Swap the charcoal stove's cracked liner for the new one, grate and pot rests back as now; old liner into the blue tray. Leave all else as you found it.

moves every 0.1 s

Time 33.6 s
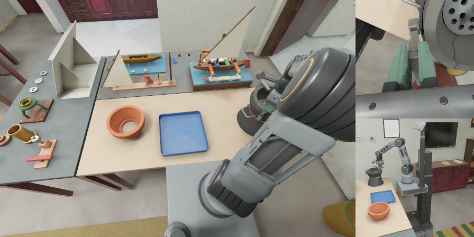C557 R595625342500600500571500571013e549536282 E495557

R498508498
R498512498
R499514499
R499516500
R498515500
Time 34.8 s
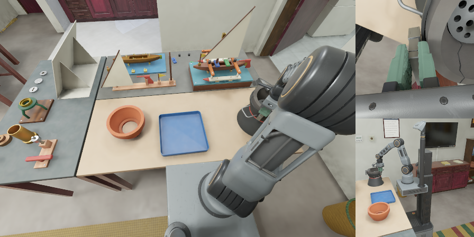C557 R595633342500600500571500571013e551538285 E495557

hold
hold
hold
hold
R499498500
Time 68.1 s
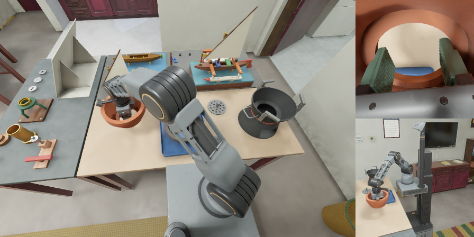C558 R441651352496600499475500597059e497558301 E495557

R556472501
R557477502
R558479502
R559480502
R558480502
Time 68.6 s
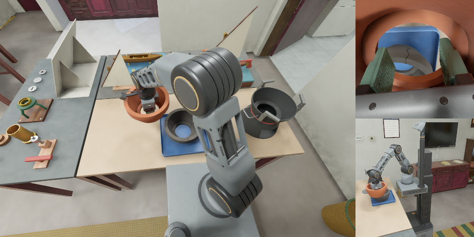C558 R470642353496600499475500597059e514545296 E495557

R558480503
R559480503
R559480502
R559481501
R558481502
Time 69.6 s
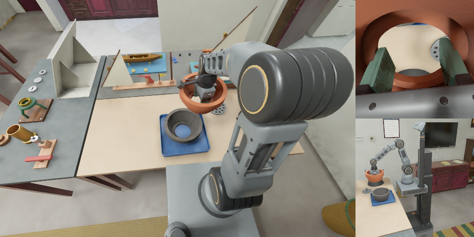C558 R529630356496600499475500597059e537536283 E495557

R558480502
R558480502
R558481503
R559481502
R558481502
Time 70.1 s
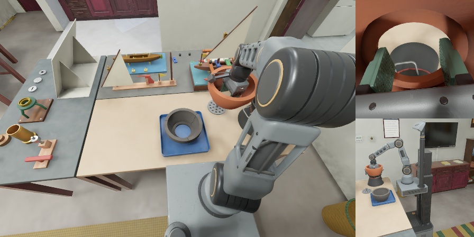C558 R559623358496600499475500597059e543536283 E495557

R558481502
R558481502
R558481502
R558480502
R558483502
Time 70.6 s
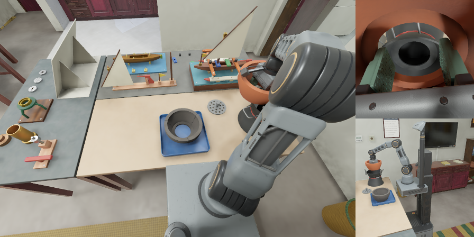C558 R589617359495600499475500597059e552539289 E495557

R557488502
R553499501
R547511501
R533523501
R520530501
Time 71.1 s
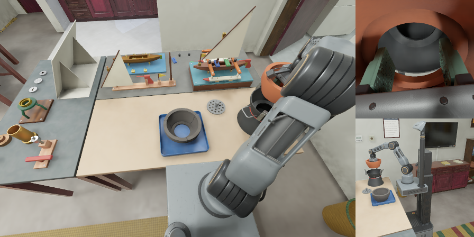C557 R612623361495600499475500597059e563547299 E495557

R506534501
R500534500
R499534499
R499533498
R498528499
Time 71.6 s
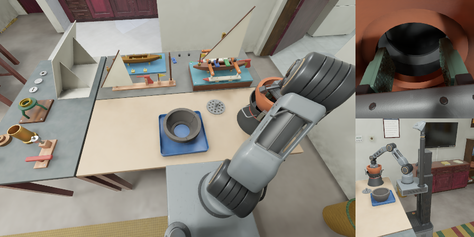C557 R615645362496600499475500597059e568553305 E495557

R498522499
R499514499
R498508498
R498503499
R498502499
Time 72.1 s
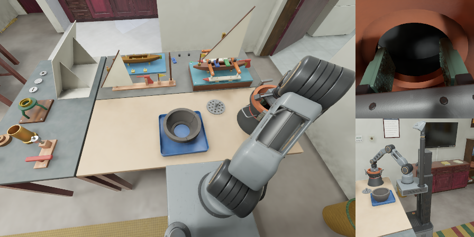C557 R615655362496600499475500597059e571557308 E495557

hold
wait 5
R498501499500500499490
R498501499500500499490
R498501499500500499490
hold
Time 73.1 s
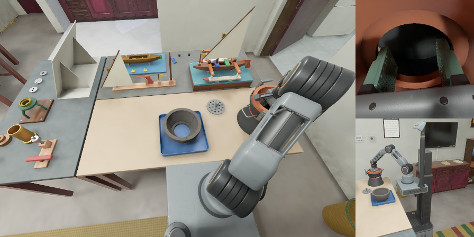C557 R615656362496600499475500597050e572557308 E495557

R499501499500500499492
hold
hold
hold
hold
R499493499
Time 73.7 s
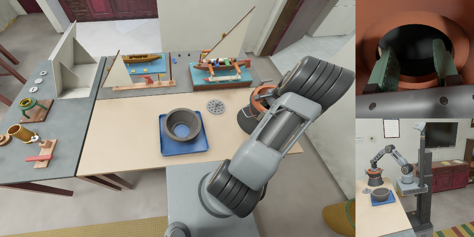C557 R615656362497600499475500597045e572557308 E495557

R498483500
R496467501
R493455502
R487448505
R480448509
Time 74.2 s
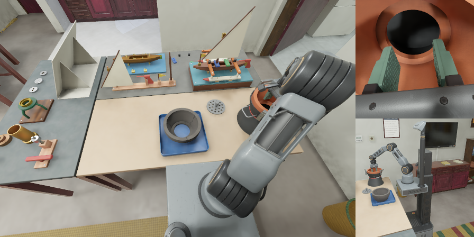C557 R613641363497600500475500597045e566551303 E495557

R470454514
R463460517500500499500
R456469520
R452477522
R449486523500500500500
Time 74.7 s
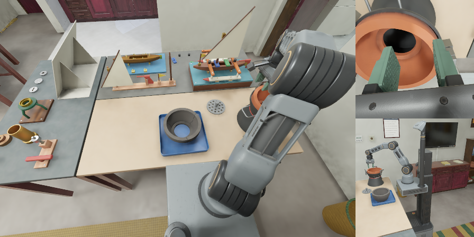C557 R594619373498600500475500597045e555545301 E495557

R448492524500500499500
R447501524
R449510524
R454523521501500500500
R461535518501500499500
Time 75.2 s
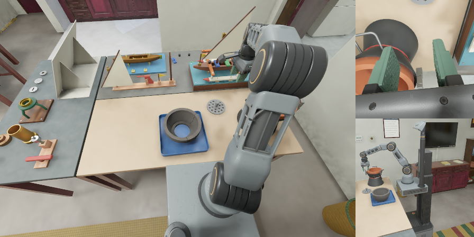C557 R568621385500600500475500597045e547546306 E495557

R473547511
R485554506
R495556500
R500557498
R499557498
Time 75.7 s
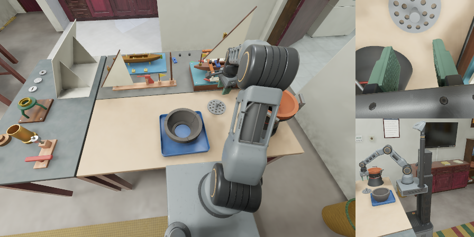C557 R561648388500600500475500597045e548554316 E495557

R499556499
R499545499
R500531498
R500514498
hold
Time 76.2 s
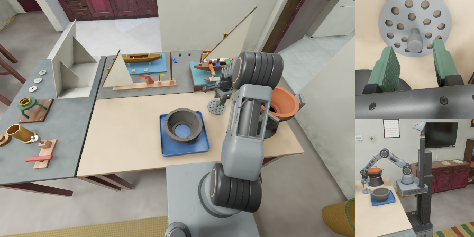C557 R562668388500600500475500597045e550563324 E495557

hold
R500500499
R500501499
R500507499
R500513499
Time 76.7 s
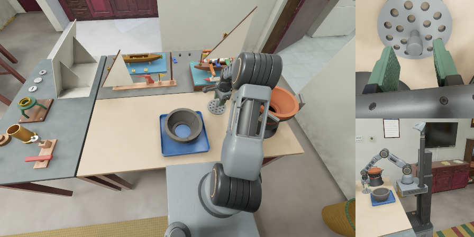C557 R562670388500600500475500597045e550563324 E495557

R500518499
R499519499
R499513498
hold
R500500499
hold
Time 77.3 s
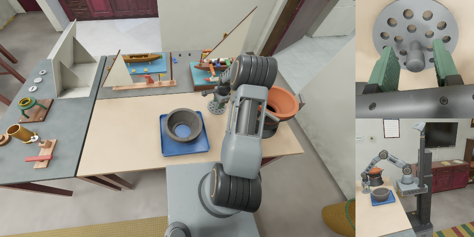C557 R562676388500600500475500597045e550567327 E495557

R500500499500500500460
R500500499500500500460
R500500499500500500460
hold
R500500499500500500463
hold
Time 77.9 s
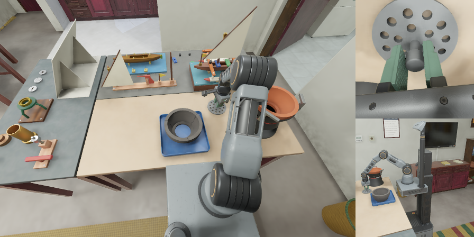C557 R562676388500600500475500597021e550567327 E495557

hold
hold
hold
R499494499
R499485499
R500467500
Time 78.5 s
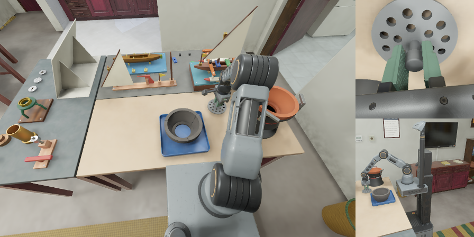C558 R561673387500600499475501597021e550566326 E495557

R500448500
R500440499
R500440499
R500442499
R500441500
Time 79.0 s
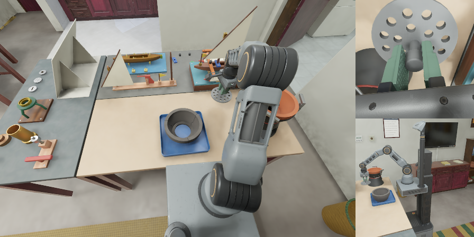C557 R562644387500600499475501597021e548554315 E495557

R501440499
R503441497
R510443494
R518447491
R529455486501500500500
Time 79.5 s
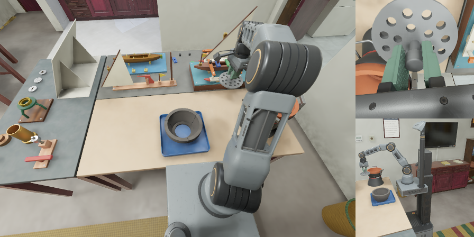C557 R567616385500600500475500597021e548546305 E495557

R538466481
R545479477
R549489475
R550499475
R550504475
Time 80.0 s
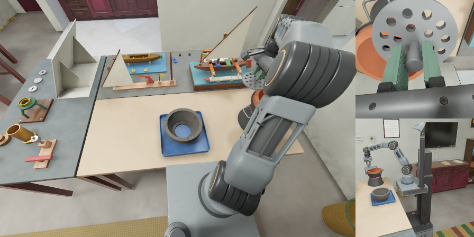C557 R589610375500600500475500597021e554543298 E495557

R549508475
R549510475
R545516477
R540525480
R527537485
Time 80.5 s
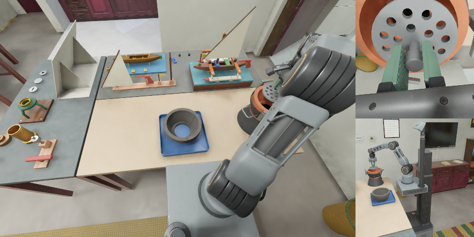C557 R614621363499600500475500597021e562546298 E495557

R514546492
R501547498
R497542500
R497530499
R498519498
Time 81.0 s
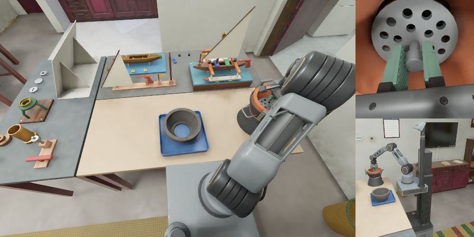C557 R616642362500600500475500597021e567552304 E495557

R497510499
R497508500
R498505500
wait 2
R499502499500500500515
hold
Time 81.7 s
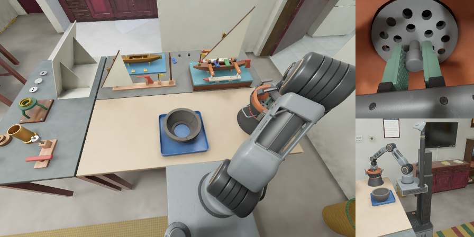C557 R616646362500600500475500597021e568553305 E495557

hold
hold
hold
hold
hold
hold
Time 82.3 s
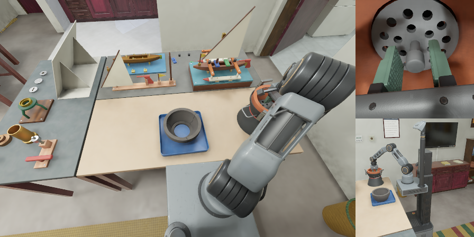C557 R616646362500600500475500597036e568553305 E495557

R499498499
R499491499
R499480500
R499467500
R497457504
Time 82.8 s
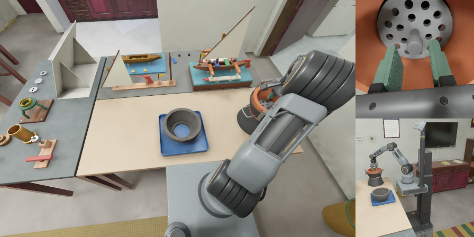C557 R616638362500600500475500597036e567551303 E495557

R495456513
R492463525
R489478537
R487491546500499500500
R486501548
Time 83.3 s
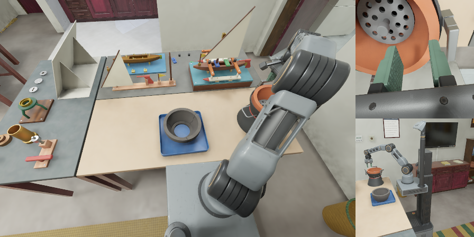C557 R611622379500600500474500597036e565553308 E495557

R488508542
R491518528
R495525514
R498524504
R499517500
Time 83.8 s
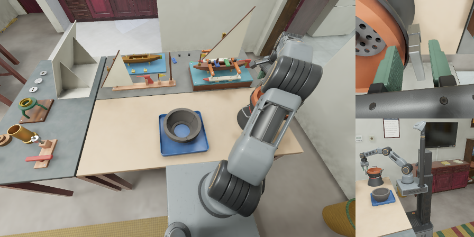C557 R609632390500600500474500597036e566563318 E495557

R499508499
hold
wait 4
R498500499
hold
hold
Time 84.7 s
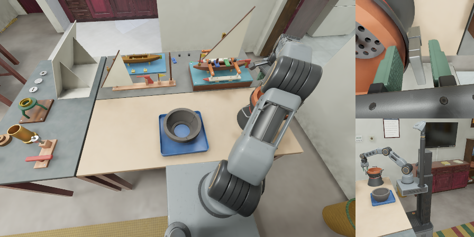C557 R608633390500600500474500597036e566563318 E495557

hold
R498500499500500500464
hold
hold
hold
hold
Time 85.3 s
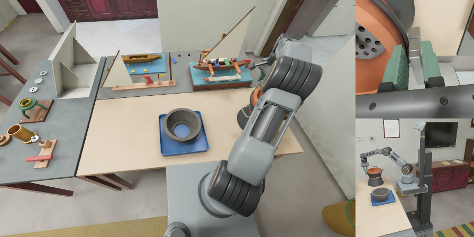C557 R608633390500600500474500597015e566563318 E495557

hold
hold
hold
R499498500
R499490500
R499483499500503500500
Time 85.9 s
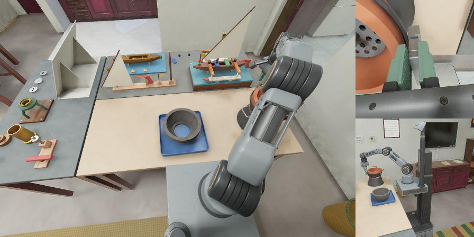C557 R608630390500600500474500597012e566563318 E495557

R499479499500510500500
R499483499500521500500
R499490499500536500500
R499497499500548500500
R499500499500553500500
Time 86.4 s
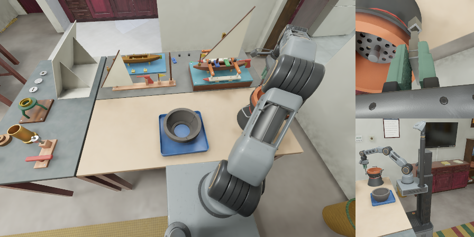C557 R608624390499600500531500595012e566562317 E495557

R498500499500554500500
R498500498500554500500
R499500498500552499500
R499500499500546499500
R499500499500534500500
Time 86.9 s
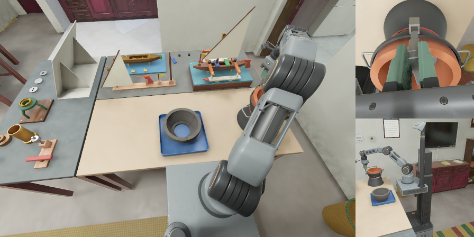C557 R608624390500600500594500535012e565561317 E495557

R498500499500518500500
R499500499
hold
hold
R498504500
R498509500
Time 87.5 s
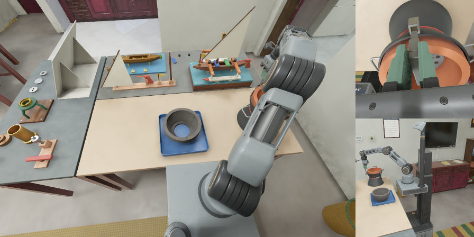C557 R608624390500600500597500526012e565561317 E495557

R498513500
R499515499
R499516499
R499515499
R499509499
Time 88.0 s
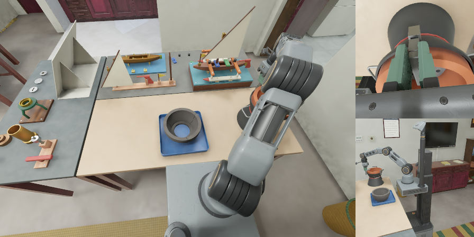C557 R608632390500600500597500526012e566563318 E495557

hold
hold
R498502498500500500523
hold
hold
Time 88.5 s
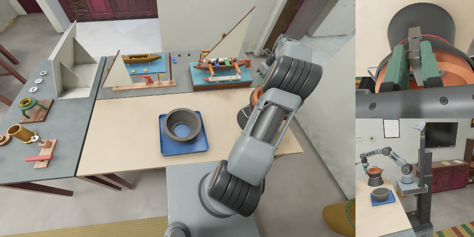C557 R608633390500600500597500526023e566563318 E495557

R499501499
hold
R499500500
R499495500
R499487500
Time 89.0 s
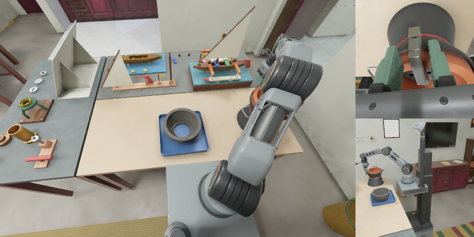C557 R608632390500600500597500526035e566563318 E495557

R497478491500498500500
R493474476500493500500
R489478461500488500500
R486489450500484500500
R484498445500483500500
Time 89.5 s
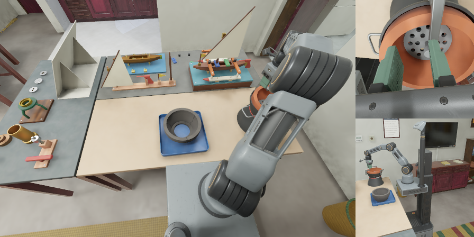C557 R603623373500600500590500543035e561550306 E495557

R484500443500482500500
R484500443499482500500
R484500443499482500500
R486507450499484500500
R489518464500489500500
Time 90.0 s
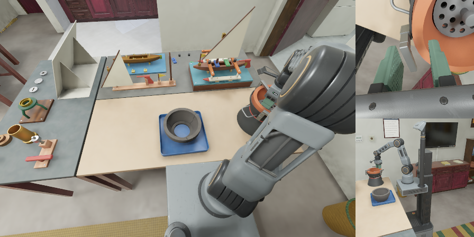C557 R596624346500600500573500568035e551538285 E495557

R493526479499494500500
R497525492499497500500
R499518498
R499508500
hold
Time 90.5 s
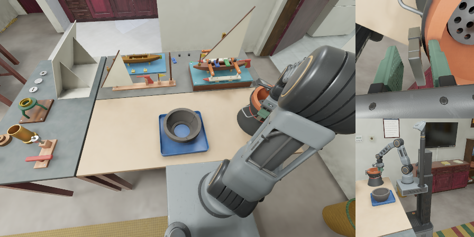C557 R595633342500600500570500571035e551538285 E495557

hold
R499500500500500500464
hold
hold
hold
hold
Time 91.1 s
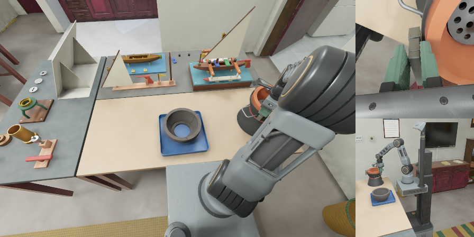C557 R595633342500600500570500571013e551538285 E495557

R499501499
hold
hold
R499496499
R499489499
R499482499500496500500
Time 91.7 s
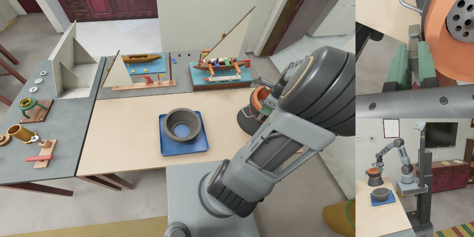C557 R595630342500600500570500571013e550537284 E495557

R499480500501489500500
R498484500500476500500
R499492500500461499500
R499498501500450499500
R499500500500446500500
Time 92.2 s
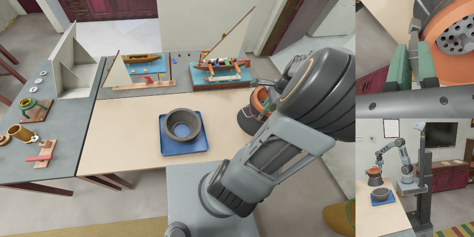C557 R595625342500600500516500599013e548536282 E495557

R499500500500446500500
R499500500500446500500
R499500500500449500500
R499500500500456500500
R499501500500470500500
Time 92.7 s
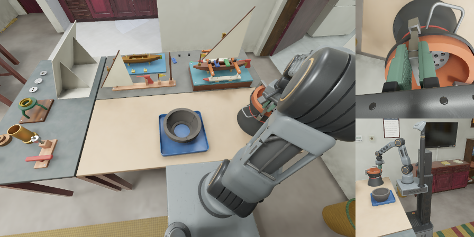C557 R595625343500600500435500576013e549536282 E495557

R499501500500485500500
hold
hold
R499504499
R500508499500500499500
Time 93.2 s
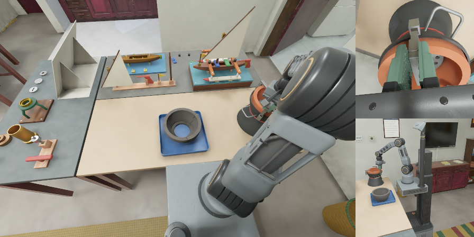C557 R595626343500600500429500571013e549537282 E495557

R500512499
R499514499
R498516499
R498515499
R499509500
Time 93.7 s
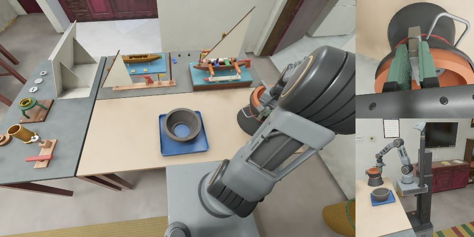C557 R595633342500600500429500571013e551538285 E495557

R499503500
hold
hold
R499501500500500500523
hold
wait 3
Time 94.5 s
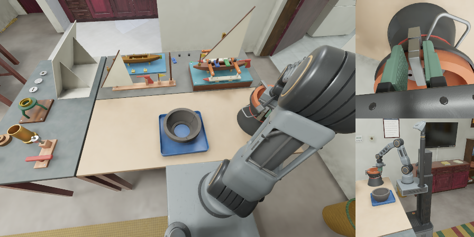C557 R595633343500600500429500571027e551538285 E495557

R499501499
hold
hold
R499495500
R499486500
